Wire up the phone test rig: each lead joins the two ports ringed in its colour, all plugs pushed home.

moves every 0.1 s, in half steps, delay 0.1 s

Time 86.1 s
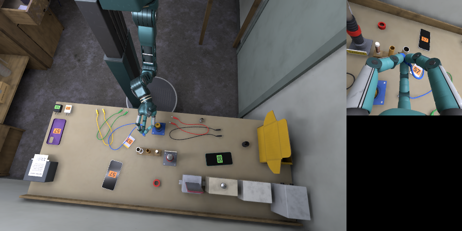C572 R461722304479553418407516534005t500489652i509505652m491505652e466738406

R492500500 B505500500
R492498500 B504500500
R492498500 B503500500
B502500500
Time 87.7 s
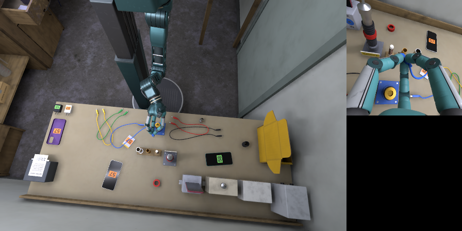C572 R477722302479553418408517534005t500489653i509505652m491505652e483738404

Rt500500499 B564500499
B564500500
B561500500
B556500500
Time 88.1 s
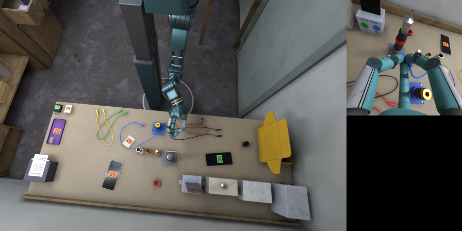C572 R504722299479553418408516534005t500489652i509505652m491505652e510738401

B549500500
Rt500500501 B540500500
B528500500
B515500500
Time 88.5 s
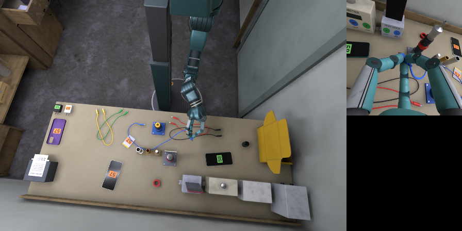C572 R526722297478553418408516535005t500489652i509505652m491505652e532738399

Rm515491491
B501500499
B501500497
Rt500500499 B503500495
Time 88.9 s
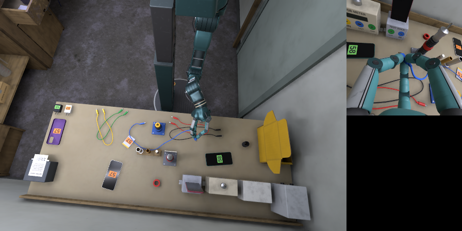C572 R529722296479553418408516535005t500489653i509505652m491505652e536738398

B504500494
B505500494
B506500493
B507500491
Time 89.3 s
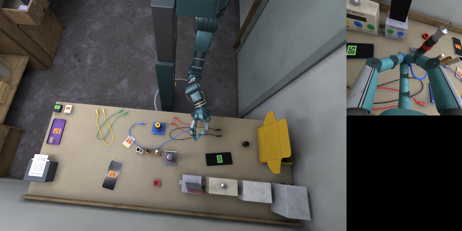C572 R529722296477553418408516536005t500489652i509505652m491505652e537738398

B508500490
B508500489
B509500488
B509500488
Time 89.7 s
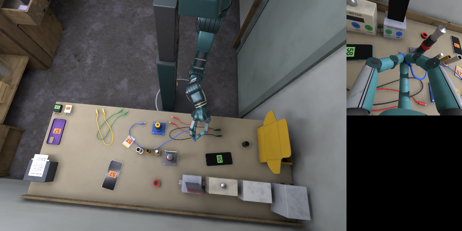C572 R529722295475553419409516539005t500489652i509505652m491505652e540738397

B510500487
B510500487
B510500486
B511500486
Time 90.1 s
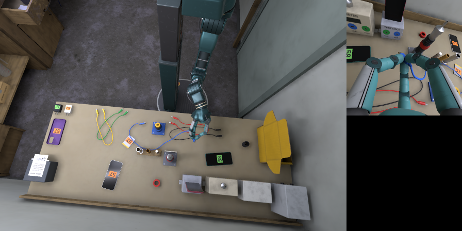C572 R528722295472553420411516542005t500489652i509505652m491505652e543738396

B511500486
B511500486
B511500486
B511500486
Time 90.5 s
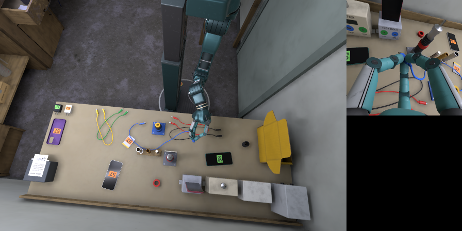C572 R527722294469553421413516546005t500489652i509505652m491505652e546738394

B510500486
B509500487
B509500488
B509500489
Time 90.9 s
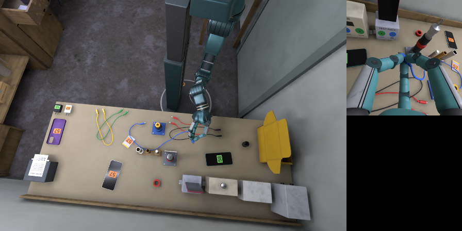C572 R527722293465553423414516549005t500489652i509505652m491505652e550738393

B508500489
Rm515491490 B507500490
B507500491
B506500493
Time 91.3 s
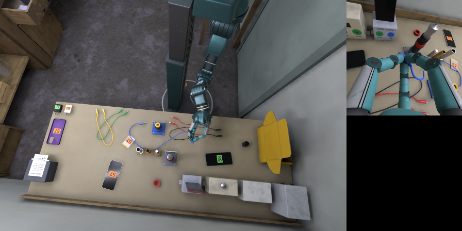C572 R526722293463553424416516552005t500489652i509505652m491505652e552738391

B505500494
B504500495
B503500496
hold
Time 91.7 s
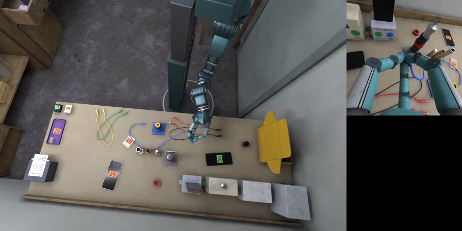C572 R526722292461553424417516554005t500489652i509505652m491505652e554738391

Rt500500501
B501500499
B502500498
Rm515491491 B503500496
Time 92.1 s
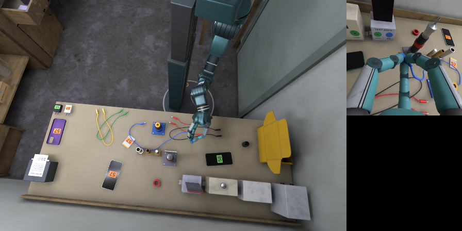C572 R525722292461553425417516554005t500489653i509505652m491505652e554738390

B504500495
B505500493
B507500491
Rt500500499 B508500490
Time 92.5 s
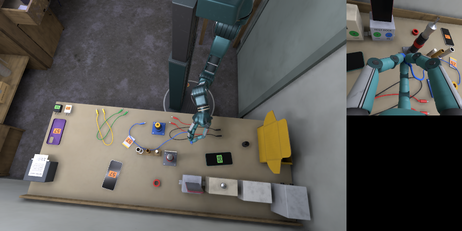C572 R525722292460553425418516555005t500489653i509505652m491505652e555738390

B508500489
B509500488
B510500487
B510500486
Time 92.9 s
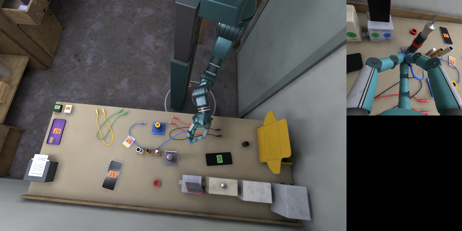C572 R525722291458553426420516558005t500489652i509505652m491505652e558738388

Rt500500501 B510500486
B511500486
B511500486
B510500486
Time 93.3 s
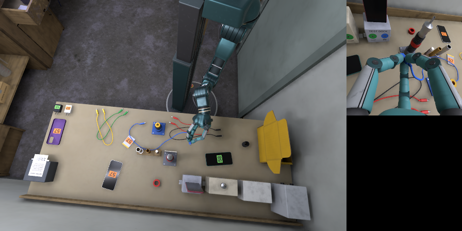C572 R524722291455553428422516561005t500489653i509505652m491505652e561738386

B510500487
B510500488
B509500488
B508500489
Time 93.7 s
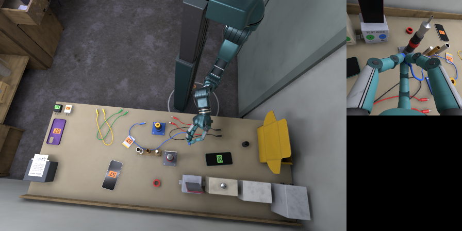C572 R523722290452553430425516564005t500489653i509505652m491505652e564738384

B507500490
Rt500500499 B506500492
B505500493
B504500495
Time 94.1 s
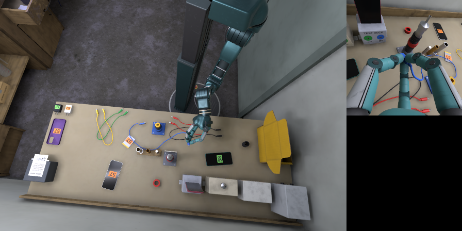C572 R522722290450553432427516566005t500489653i509505652m491505652e566738382

B503500497
hold
Rt500500501 B501500499
B501500499
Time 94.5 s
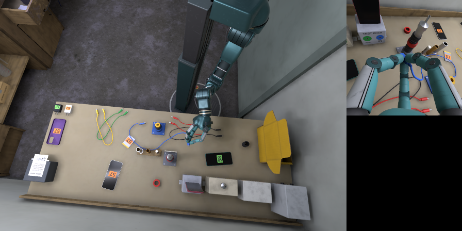C572 R522722290449553432428516567005t500489652i509505652m491505652e567738382

B503500497
B504500495
B505500493
B506500492
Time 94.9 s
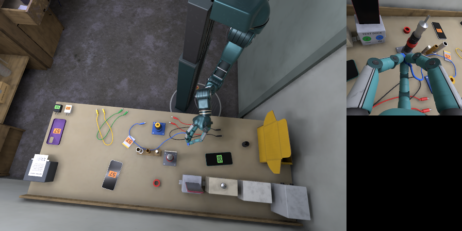C572 R522722290448553433428516568005t500489653i509505652m491505652e567738381

B507500491
B508500489
B509500488
Rt500500499 B510500487
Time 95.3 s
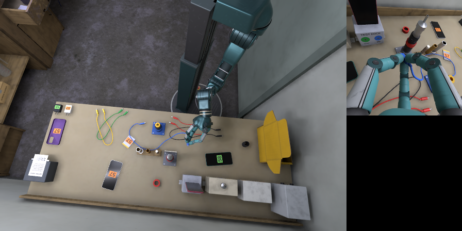C572 R521722289447553434430516570005t500489653i509505652m491505652e569738380

B510500487
B510500486
Rm516491490 B510500486
B511500486
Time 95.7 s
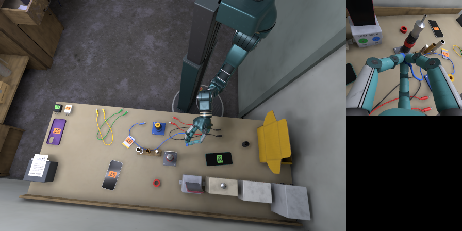C572 R520722289444553436433516572005t500489652i509505652m491505652e572738377

Rt500500501 B511500486
B510500487
B509500487
B509500488
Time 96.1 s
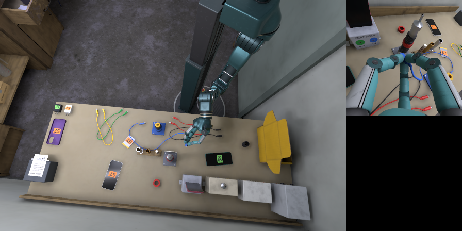C572 R519722288442553439436516575005t500489653i509505652m491505652e574738374

B509500489
B508500490
B507500491
B506500493
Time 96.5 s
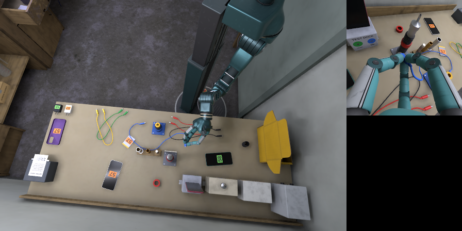C572 R518722288439553441438516577005t500489653i509505652m491505652e576738372

B504500494
Rt500500499 B503500496
B502500498
hold
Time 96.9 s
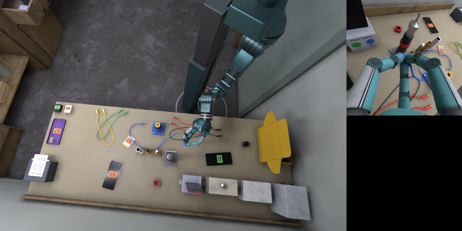C572 R518722288438553442440516578005t500490653i509505652m491505652e577738371

B501500499
Rt500500501 B503500497
B504500494
B506500491
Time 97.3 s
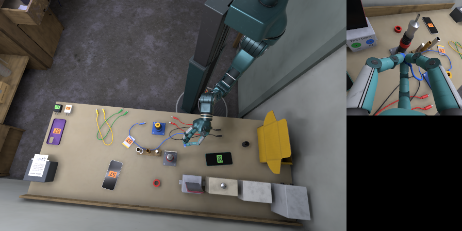C572 R518722288438553442440516579005t500489652i509505652m491505652e578738370

B508500490
B509500489
B509500487
B510500486
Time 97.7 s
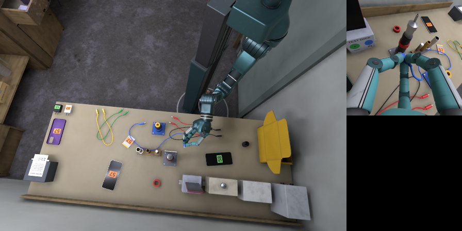C572 R517722287437553444442516580005t500489653i509505652m491505652e579738369

B510500486
Rt500500499 B510500487
B510500488
B509500489
